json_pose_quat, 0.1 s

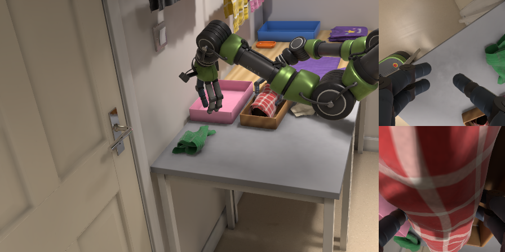R 708 -311 53, 18 43 -89, -98 -3 -21, 67, tips 0 -42 145, 12 43 146, -12 42 147. L 714 177 257, -1 0 -100, 82 -57 -1, 27, tips 0 23 145, 12 -22 147, -12 -22 147. Base. Camera 129 1275 849, 46 -76 -47, -88 -46 -11
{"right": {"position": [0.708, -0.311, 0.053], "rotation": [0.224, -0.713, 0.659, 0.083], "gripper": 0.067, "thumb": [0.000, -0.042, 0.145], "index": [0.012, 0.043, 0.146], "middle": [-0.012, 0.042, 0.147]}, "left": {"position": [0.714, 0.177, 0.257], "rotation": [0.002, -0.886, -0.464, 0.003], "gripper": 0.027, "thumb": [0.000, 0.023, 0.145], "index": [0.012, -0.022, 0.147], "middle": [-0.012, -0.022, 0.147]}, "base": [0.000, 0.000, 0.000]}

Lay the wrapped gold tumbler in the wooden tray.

{"right": {"position": [0.707, -0.311, 0.053], "gripper": 0.052, "thumb": [0.000, -0.017, 0.140], "index": [0.012, 0.022, 0.143], "middle": [-0.012, 0.022, 0.144]}, "left": {"position": [0.713, 0.177, 0.257], "rotation": [0.001, -0.886, -0.464, 0.003], "gripper": 0.028, "thumb": [0.000, 0.024, 0.145], "index": [0.012, -0.022, 0.146]}}
